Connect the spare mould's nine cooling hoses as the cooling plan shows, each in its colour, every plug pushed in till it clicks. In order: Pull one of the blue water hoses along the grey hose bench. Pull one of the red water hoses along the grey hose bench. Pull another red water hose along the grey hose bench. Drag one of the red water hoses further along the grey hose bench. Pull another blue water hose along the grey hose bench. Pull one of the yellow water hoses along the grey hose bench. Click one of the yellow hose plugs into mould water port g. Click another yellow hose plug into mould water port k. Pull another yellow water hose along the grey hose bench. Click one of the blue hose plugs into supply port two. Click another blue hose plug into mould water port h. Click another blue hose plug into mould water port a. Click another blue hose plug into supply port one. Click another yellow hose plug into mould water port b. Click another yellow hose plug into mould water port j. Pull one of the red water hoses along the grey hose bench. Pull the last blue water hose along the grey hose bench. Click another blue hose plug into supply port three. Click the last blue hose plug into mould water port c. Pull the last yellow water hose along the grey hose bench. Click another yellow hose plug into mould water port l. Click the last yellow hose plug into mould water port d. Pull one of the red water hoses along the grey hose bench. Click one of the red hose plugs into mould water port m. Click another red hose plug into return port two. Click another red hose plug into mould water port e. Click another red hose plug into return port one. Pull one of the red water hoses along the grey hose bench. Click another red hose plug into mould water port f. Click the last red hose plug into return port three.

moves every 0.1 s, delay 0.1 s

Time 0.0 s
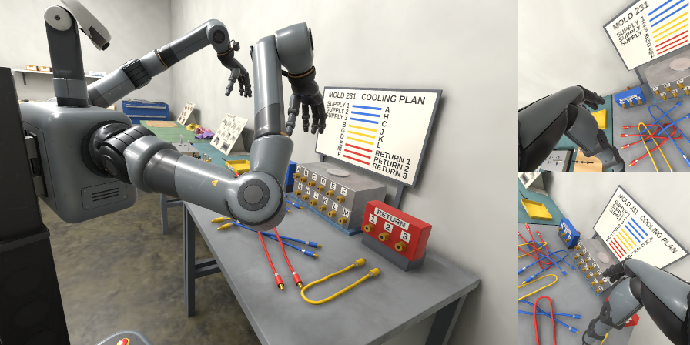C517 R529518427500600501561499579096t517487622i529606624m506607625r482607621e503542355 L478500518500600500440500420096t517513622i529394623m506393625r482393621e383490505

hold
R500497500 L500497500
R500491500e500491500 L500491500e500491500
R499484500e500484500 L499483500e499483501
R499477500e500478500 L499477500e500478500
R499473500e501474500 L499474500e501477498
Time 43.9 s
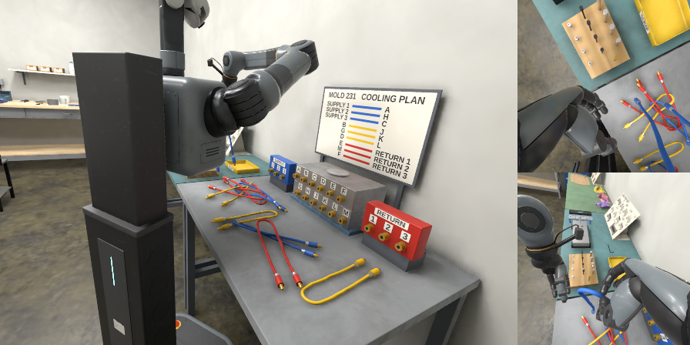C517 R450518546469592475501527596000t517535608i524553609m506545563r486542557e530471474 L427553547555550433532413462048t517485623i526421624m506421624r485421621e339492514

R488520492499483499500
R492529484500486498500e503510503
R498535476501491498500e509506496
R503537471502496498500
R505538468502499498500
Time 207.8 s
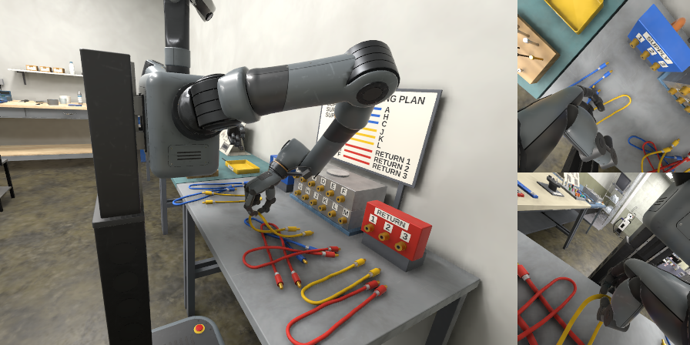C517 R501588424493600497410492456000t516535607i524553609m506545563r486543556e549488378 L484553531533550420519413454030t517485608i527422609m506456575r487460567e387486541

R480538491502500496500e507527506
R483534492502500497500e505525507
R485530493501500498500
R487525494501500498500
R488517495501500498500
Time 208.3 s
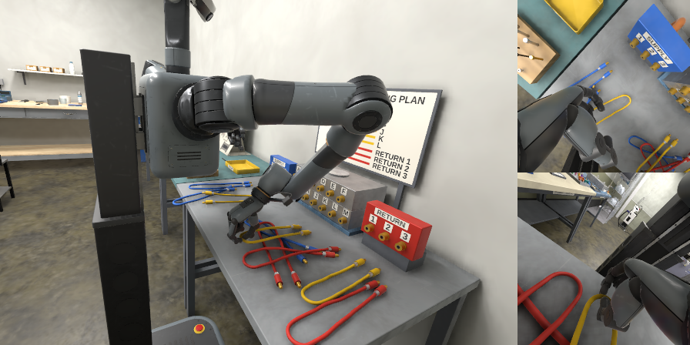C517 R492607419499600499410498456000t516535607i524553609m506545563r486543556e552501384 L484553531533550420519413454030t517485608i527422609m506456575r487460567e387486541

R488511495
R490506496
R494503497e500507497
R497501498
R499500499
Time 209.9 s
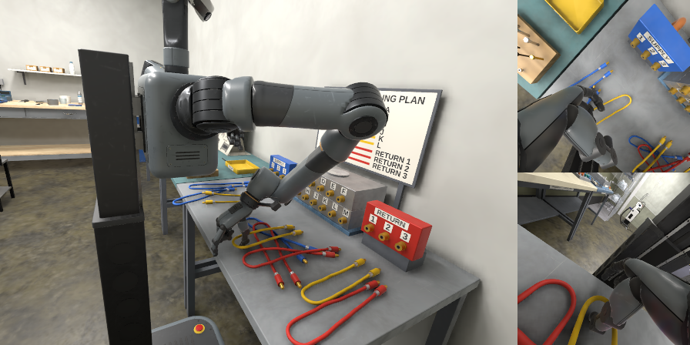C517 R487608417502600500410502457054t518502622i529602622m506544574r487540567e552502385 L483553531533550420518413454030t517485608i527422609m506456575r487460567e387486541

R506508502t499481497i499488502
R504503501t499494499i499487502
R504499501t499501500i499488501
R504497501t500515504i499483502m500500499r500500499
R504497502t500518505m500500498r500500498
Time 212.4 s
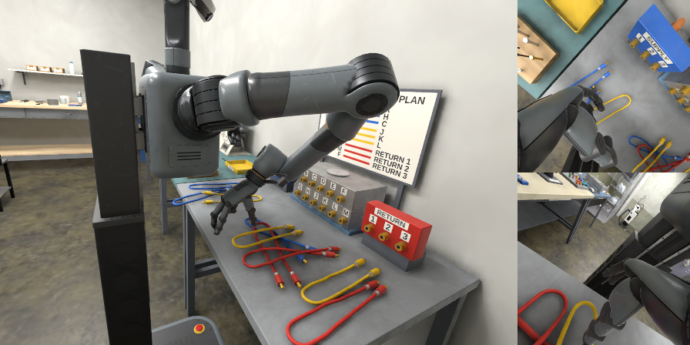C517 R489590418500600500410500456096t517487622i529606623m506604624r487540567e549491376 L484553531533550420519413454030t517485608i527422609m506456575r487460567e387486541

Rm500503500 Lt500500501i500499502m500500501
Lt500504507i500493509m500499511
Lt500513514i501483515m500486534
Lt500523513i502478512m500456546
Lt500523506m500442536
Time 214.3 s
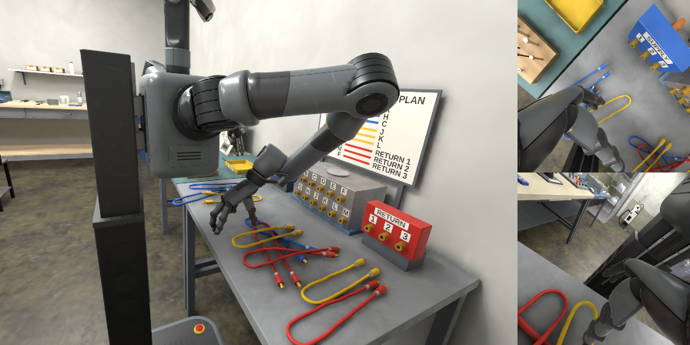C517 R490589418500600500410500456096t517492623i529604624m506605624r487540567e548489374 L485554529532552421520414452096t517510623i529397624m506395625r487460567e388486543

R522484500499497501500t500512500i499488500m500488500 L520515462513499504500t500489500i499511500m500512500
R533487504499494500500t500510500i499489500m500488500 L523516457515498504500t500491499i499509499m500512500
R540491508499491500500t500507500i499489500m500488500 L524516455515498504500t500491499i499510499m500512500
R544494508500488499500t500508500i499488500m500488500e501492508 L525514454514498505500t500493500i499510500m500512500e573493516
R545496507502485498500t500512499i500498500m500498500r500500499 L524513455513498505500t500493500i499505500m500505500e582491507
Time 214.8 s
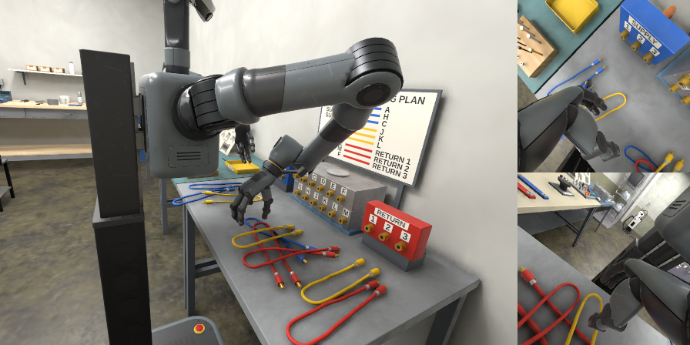C517 R506582421499600499415499447059t517510624i527585625m506585624r487540567e547484371 L497563508529572437528431434061t517492623i527415624m506414625r487460567e416484553

R541496503504483497500t500501500i500499500m500499500r500499500 L522511459512498504500i500505500m500505500
R536495499506483495500t500499500i500498500m500498500r500499500 L519509462511498504500t500496500
R530495496508483495500t501510499i499490499m500491499r500500499 L516507466509498503500t500495500i500504500m500504499r500500499
R525494494508484495500t500499500i500498500m500498500r500501500 L514507469508499503500t500499500i500501500m500501500r500500501
R521493493509485495500t500505500i500498500m500497500 L513507473508499503500r500500501
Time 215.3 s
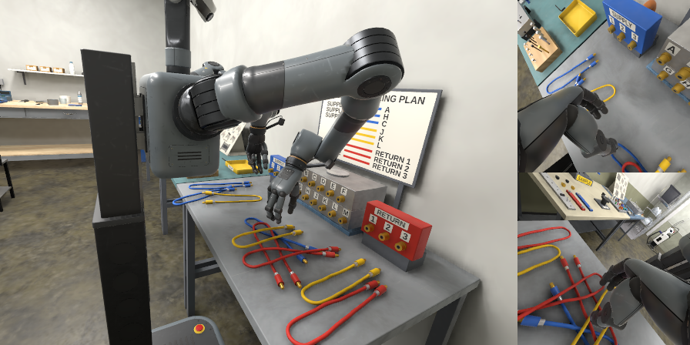C517 R527579422504599511437511423041t517519623i526577624m506578624r487540566e544481367 L509569489524585454535448422046t517485624i526422625m506422624r487460566e455482549

R519492492510485495500t500494500i500503500m500502500r500500501 L513507475507499502500i500499500
R517492490510485496500i500501500 L512507476506499502500e538499473
R515492489510485496500t500496500m500501500 L510507477506499502500r500500499
R513492488511485496500 L510507479507499502500
R511491488512486496500 L510507481506499502500
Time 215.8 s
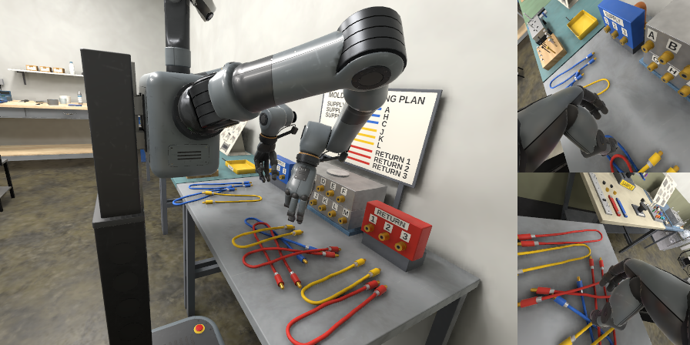C517 R537575418505595532463531413048t517515623i526579625m506579624r487540567e535479350 L516573476519592466539461417048t517486623i526421625m506421625r487460567e477482535

R511490488512486497500 L509508482506499502500
R510490487511486497500 L509508482506500502500
R508490487512486497500 L509508483506500502500
R508489487512486498500 L508509484506499502500
R507489486512486498500 L507510484506499502500
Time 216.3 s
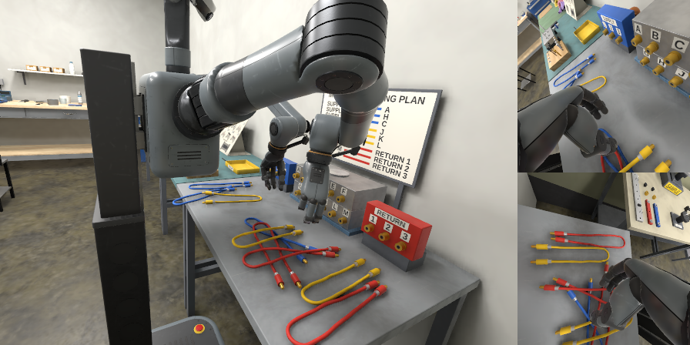C517 R543569412498584554488553416048t517514623i526579625m506579624r487540567e517484331 L522578467515596477542473413048t517486623i526421625m506421625r487460566e489486521

R507489486512486498500 L507510485505499502500
R507489486512486499500 L507511486505499502500
R507488487512486499500 L507512486506499502500
R506487487512485499500e471514489 L507512486507500502500
R506487486512485500500e476513492 L507513487507500502500
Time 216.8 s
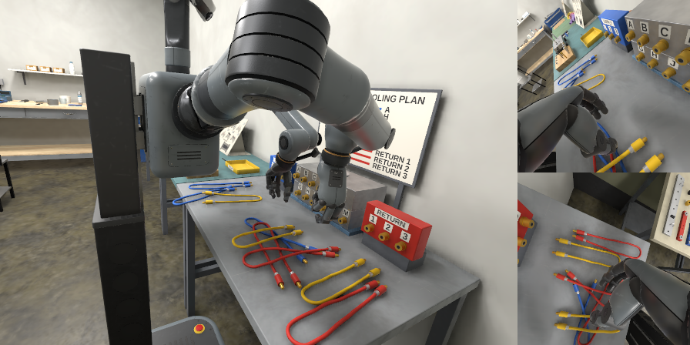C517 R547562405482570569510571430048t517514623i526579625m506579624r487540567e499491321 L526584459510599489545485412048t517486623i526421625m506421625r487460566e497492506

R507488487512485501500e485510495 L507515487506499502500
R508488488511485501500e491505497 L507516487507499502500
R510487489511485501500e498498500 L507517488507499503500
R511488490509486502500e506495502 L506517488507499503500
R510491493506490502500e510496503 L505513491506499502500
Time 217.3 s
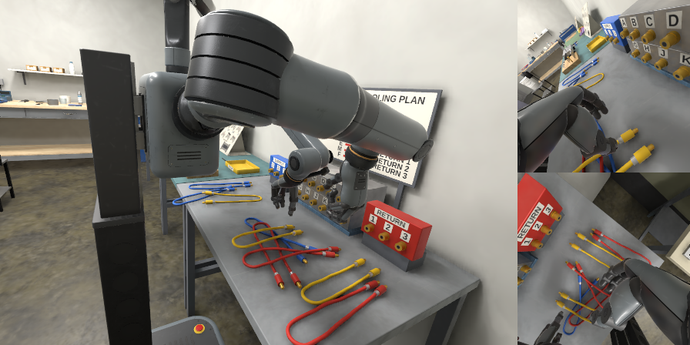C517 R551554398460554574525584452048t517514623i526579625m506579624r487540567e496492320 L530593453504600502547500412048t517486623i526421625m506421625r487460566e501502490

R507495497504494501500e507495502 L503509494e501513488
R503498499502497501500e505499501 L501504498501500500500e501508497
L499501500
R500499501
hold
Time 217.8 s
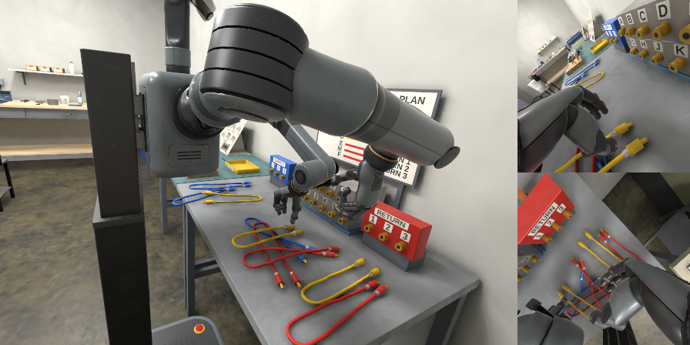C517 R553552397452550572527587458048t517514623i526579625m506579624r487540567e498491320 L531596451502600507547505412048t517486623i526421625m506421625r487460566e501506486

L500500500t500497500i500503500m500503500
L501505501t500492500i499508500m500509500
L502510503500501500500t500499500i500502500m500502500e500512501
L503517503t500490499i500504500m500504499r500500499e499519501
L503521503500501500500t500499500m500503500r500500501e498523501
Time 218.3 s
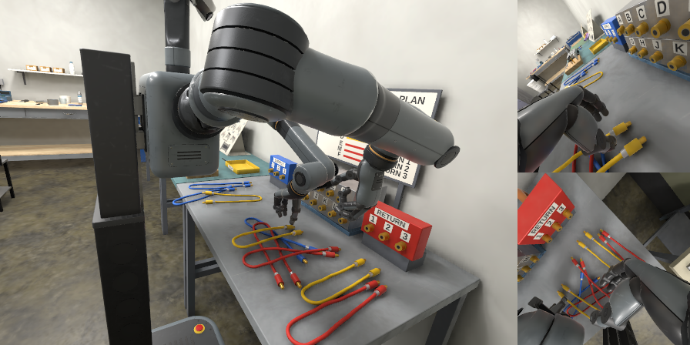C517 R553552397452550572527587458048t517514623i526579625m506579624r487540567e498491320 L532599451502600507546505412039t517481624i526426625m506426625r487460566e501511487

L502520503t500496500i500505500m500505500r500500501e497523503
L501516501t500497500i500505500m500504500e497519501
L500512500m500503500e497515501
L500509500t500496499m500502499r500500499e498511500
L499506500t501485496i499508498m500508497r500500497e499506500
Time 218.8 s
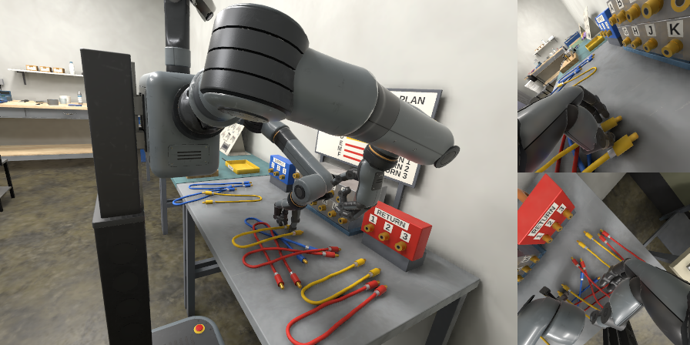C517 R553552397452550572527587458048t517514623i526579625m506579624r487540567e498492320 L533608452502600506546505411027t517475623i525432625m506432624r487460567e499520487

L499506501t502475492i499513496m500513495
Lt502478494i499511497m500510497r500500497
Lt499509503i500495501m500494503r500500502
Lt499512504
Lt500498500i500503499m500502500r500500501
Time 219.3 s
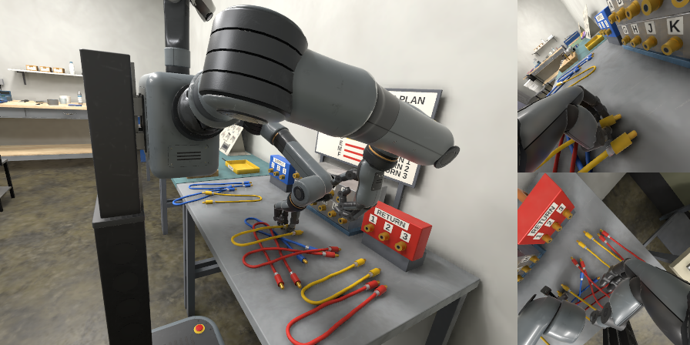C517 R553552397452550572527587458048t517514623i526579625m506579624r487540567e498492320 L532608452502600507546505411012t517465621i525435624m506437623r487460565e499520487

Lt502484495i499512497m500510497r500500497e499505499
Lt503474489i499517495m500516494
Lm500511495r500500497
Lt503475489i499516495m500511495r500500497
hold
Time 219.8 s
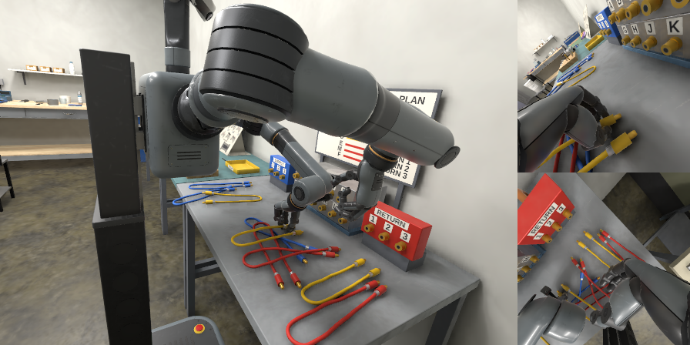C517 R553552397452550572527587458048t517514623i526579625m506579624r487540567e498492320 L533608451503600506546505411008t517463621i525437624m506441622r487460563e499521487

Lt503475489m500512495r500500497
Li499516494r500500497
L499500501501501500500
L499495501501501498500
L499485501502500496500t504474488r500499499
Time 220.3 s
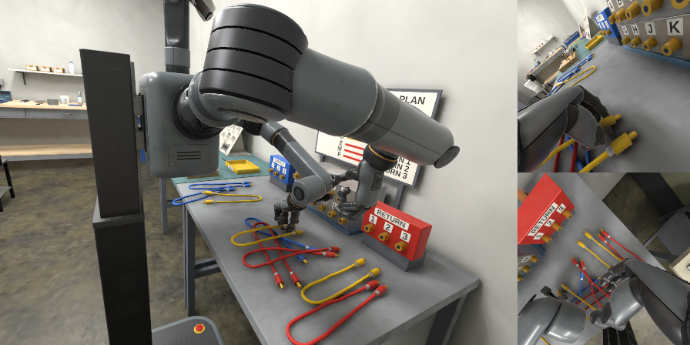C517 R554552397452550572527587458048t517514623i526579625m506579624r487540567e498492320 L532608452503600507545505411007t517463621i525437624m506441623r487460558e499520488

L499474500503499494500
L498474499503500494500
L498481499502500496500r500499499
L500490500501500498500
L500496501501500499500
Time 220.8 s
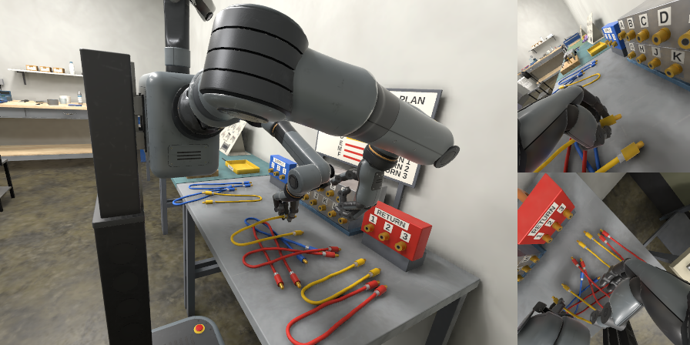C517 R553552397452550572527587458048t517514623i526579625m506579624r487540567e498492320 L532597452512599512546505411007t517463621i525437624m506441623r487458557e500513490

hold
L500500500
hold
R499502502499500499500 L499498500
R498505506497500498500 L498496502500500499500
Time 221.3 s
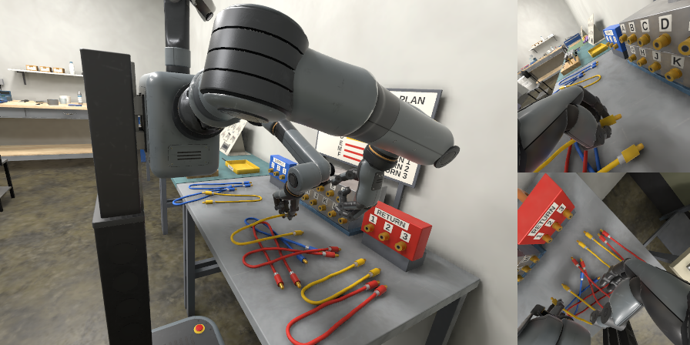C517 R553552397452550572527587458048t517514623i526579625m506579624r487540567e498491320 L532597452513598512546505411007t517463621i525437624m506441623r487458557e500513490

R496509513493500496500 L496492504500499496500
R494515520489501493500 L494487506500499494500e501485509
R492518526487501491500 L491485509498497492500e500479516
R491519529486501491500 L489486511494495491500e499481524
R492518528486501491500 L488488513491494490500
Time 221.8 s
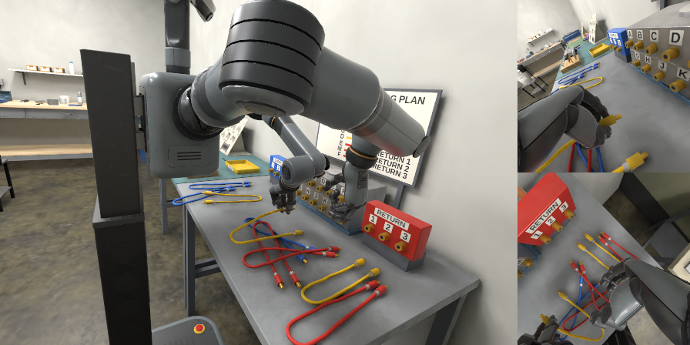C517 R550560406460567563537574444048t517514623i526579625m506579624r487540567e507488324 L529591455524597511549498413007t517463621i525437624m506441623r487458557e500504498

R493516527488501492500 L488491514489493490500
R493513524489501493500 L488494514488493490500
R493512522490501493500 L488496513488493490500
R494512520491501494500 L488497512488493490500
R494511520491501495500 L488499512487494491500
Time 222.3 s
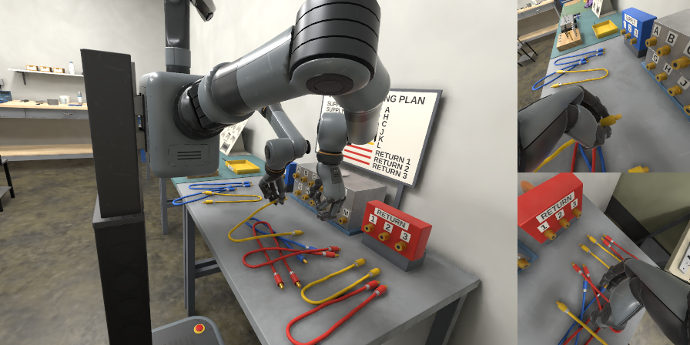C517 R546569420473584548545555430048t517514623i526579625m506579624r487540567e525481338 L523587461543590496556470423007t517463621i525437624m506441623r487458557e493500517

R495511519491501495500 L489501512487494491500e482503535
R495512519492501494500 L489502512487494491500e479508536
R495512518492501494500 L489503512486494491500
R494512518491501495500 L488504512486494491500
R495513517490501495500 L488506512486494492500
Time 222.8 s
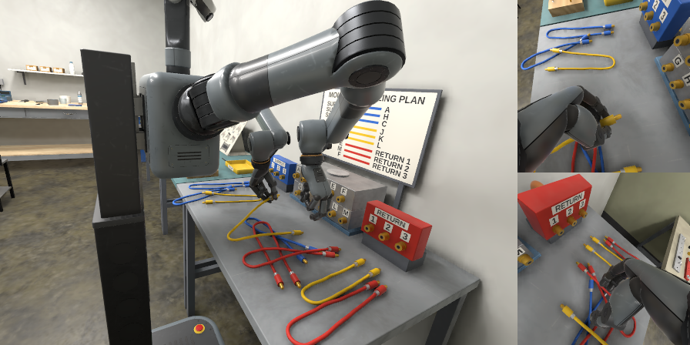C517 R543576429483593534549538422048t517514623i526579625m506579624r487540567e540478360 L517587467561577481556441441007t517463621i525437624m506441623r487458557e481502536

R495515518490501494500e522500554 L489508512486494492500
R495518519489501493500 L489510512486494493500
R494521519487501492500 L488513512485495495500
R494523519486501491500 L489515511486496497500
R495524517486501491500 L492516509489497499500
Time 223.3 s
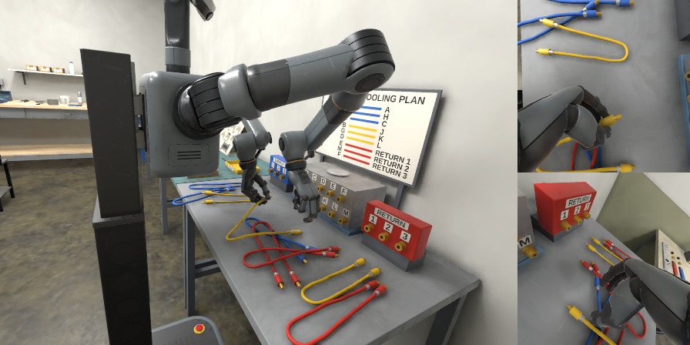C517 R540587439497599513551513415048t517514623i526579625m506579624r487540567e548483394 L511593473574561471551421466007t517463621i525437624m506441623r487458557e463506549

R496520512489501494500 L494514506492499501500
R497514507493500496500 L497510504495500502500t505475489i499517494r500499500
R499507503496500497500 L499505501
R500502501499500499500
hold
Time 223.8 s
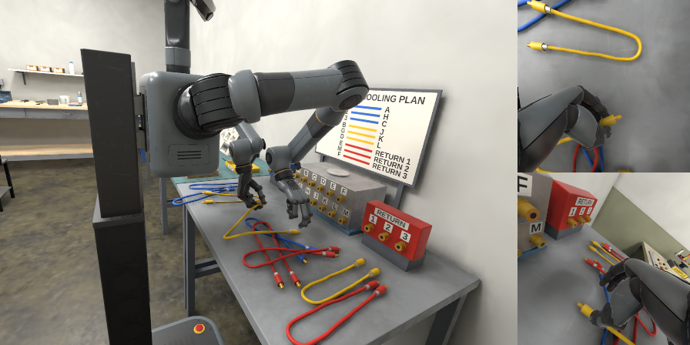C517 R539594443507600498550495414048t517514623i526579625m506579624r487540567e548490409 L509598475574558466552418476007t517463621i525437624m506441623r486457557e457508552

hold
R498505501500502500500t500504500i500497500m500497500
R496511502500504500500t500509500i499491500m500492500
R494517503500505500500t500502500i500498500m500498500
R493521504500506500500t500510498i500496499m500496499r500500499
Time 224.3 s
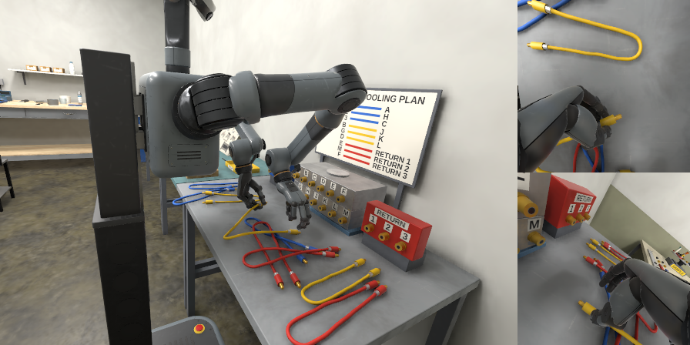C517 R538598444507600498546495412038t517519624i526574625m506574624r487540567e548494411 L509598475574558466552418475007t517463621i525437624m506441623r486457557e457508552

R495520502500505500500t500501500i500498500m500498500r500500499
R498516501t500503500i500495500m500496500r500501500
R500512500t500501501m500497501r500500501
R500510499t500503500i500496500m500496500
Rt500504500m500498500
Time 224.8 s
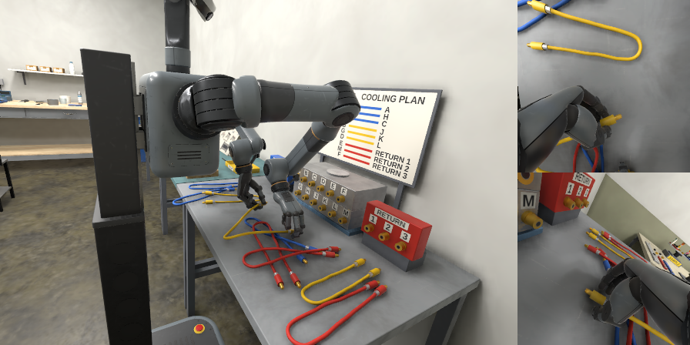C517 R536607445507600497541495409030t517524623i526570625m506571624r487540567e547501414 L509598475574558466552418475007t517463621i525437624m506441623r486457557e457508552

R500505499t501516496i499491498m500492497r500500497
Rt502527491i499486496m500488495
Rt502525492m500489496r500500497
Rt499490503i500504501m500505503r500500502
Rt501502500i500497499m500500501r500500501 Lt504473488i498518494m500514494
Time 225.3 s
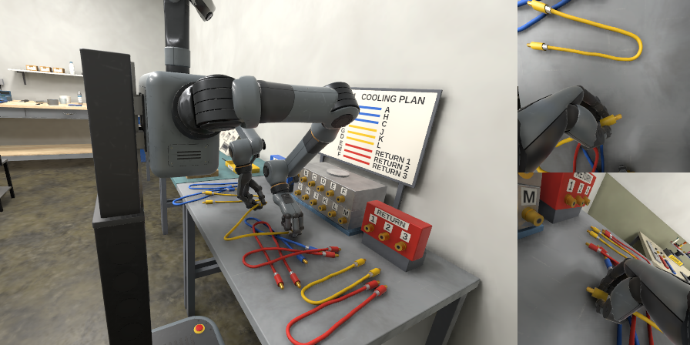C517 R536608445506600498542495409010t517536620i525563623m506562622r487540564e547501414 L509598475574558466552418475007t517463621i525437624m506441623r486457557e457508552

Rt502514495i499490497m500493498r500500498
Rt503524490i499484495m500487495
Rr500500497 Lt504472487i498519493m500515492
Rt503525490i499484495m500489496r500500497
Ri499483495
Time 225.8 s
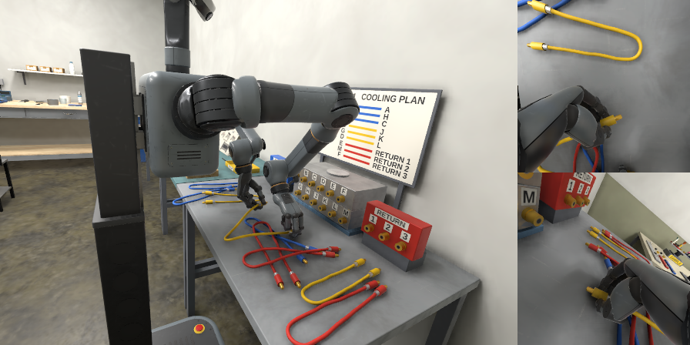C517 R536608445507600498542495409009t517537621i525563624m506561622r487540562e547501414 L509598475574558466552418476007t516463622i525437624m506441624r486457557e457508552

Rt504525489i499482494m500488495r500500497
Rr500501497 L500500500
R500499499500500499500
R500494499501500498500
R500484499501500496500t503523491i499484495m500490496r500501498
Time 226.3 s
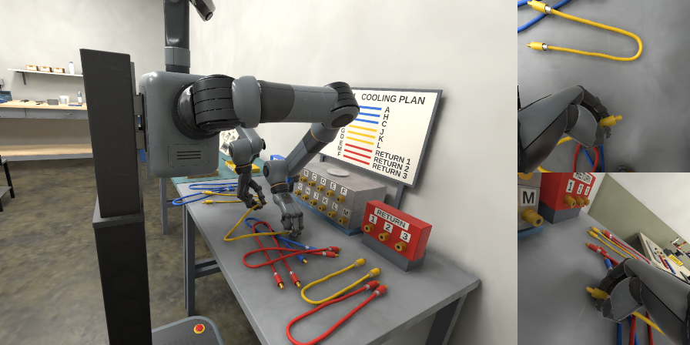C517 R536607445508600498541495409009t517536621i525563624m506560623r487541558e547500414 L509598475574558466552418475007t516463622i525438624m506441624r486457557e457508552

R499474499502500493500t502517494i499488496m500493498
R498474500503500493500r500501499
R498481500502500496500t503518493m500493497
R500490500500500498500r500501500
R501496500
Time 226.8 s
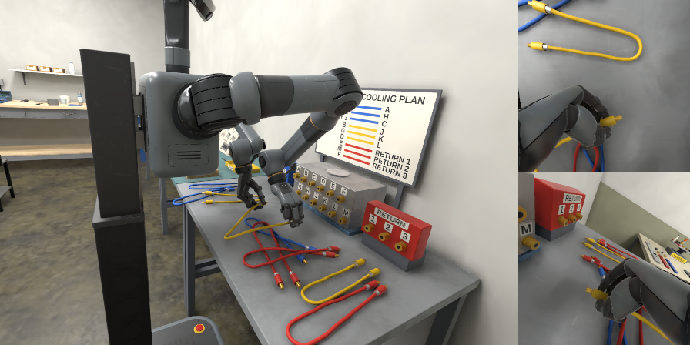C517 R536596444517599503541496409009t517535622i525562624m506560624r486542556e547492412 L509598475574558466552418475007t516463622i525438624m506441624r486457557e457508552

hold
hold
hold
R500496501501500498500 L500495501502500498500
R501492501502500497500 L501489502504500497500
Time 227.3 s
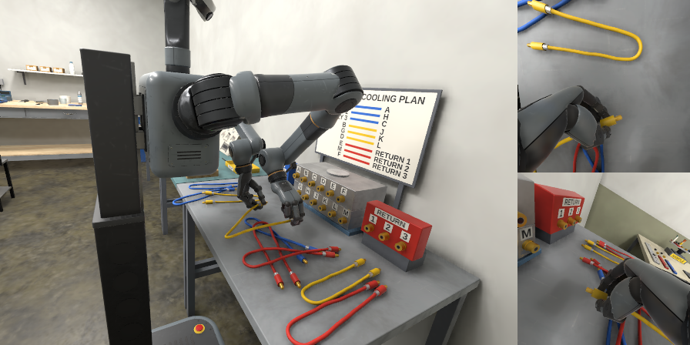C517 R536595445519598503541495409009t517535622i525562624m506560624r486543556e547492412 L509597475575557466551418474007t516463622i525438624m506441624r486457557e457508552

R504486501503500496500 L503484503508500496500e509490496
R508482500504500494500e497482495 L505482505512500494500e515489492
R515480497504500494500 L508486507514500492500
R521480495505500496500 L511492510515500491500
R529480493507500497500 L517499515515501491500
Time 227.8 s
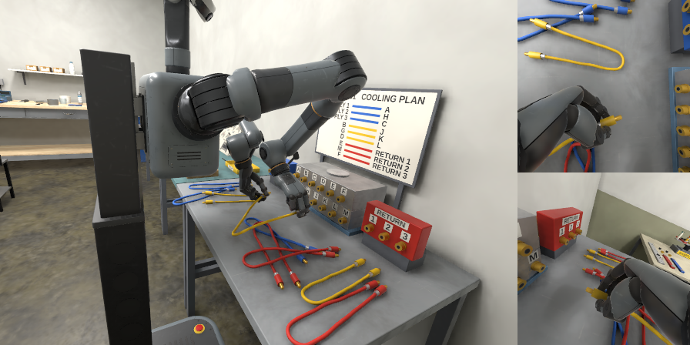C517 R543585445527596511541499409009t517535622i525562624m506560624r486543556e546483406 L513590479581554479542421456007t516463622i525438624m506441624r486457557e464504548

R535480493508500498500 L522504519515501492500
R534483500509500500500 L528505525513502494500
R528489510509498501500t503520492i499487496 L531503529510503497500e501490499
R509500525505497501500t504523490i499485495m500492496 L523493526506503501500e494483503
R490512537501497502500t504526488i499484494m500490495 L511484521502503504500e485480508
